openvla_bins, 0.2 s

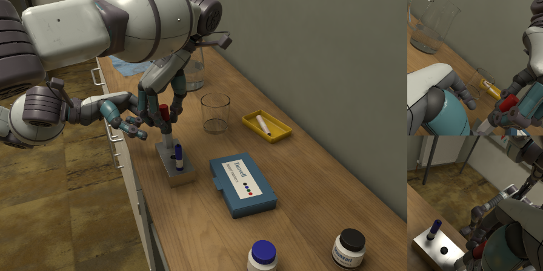R -89 -38 816, 3 81 58, -81 35 -46, 15, tips 19 40 152, 35 73 155, 8 77 154. L -137 -22 855, 83 54 -14, -46 52 -72, 27, tips 22 -25 153, 22 -91 154, 9 -54 93. Base. Camera 556, -2 -81 -58

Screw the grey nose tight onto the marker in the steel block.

128 128 128 127 173 161 1 129 128 128 128 128 128 128 128 128 128 128 128 128 128 128 58 128 128 128 128 128 128 128 128 128 128 128 128
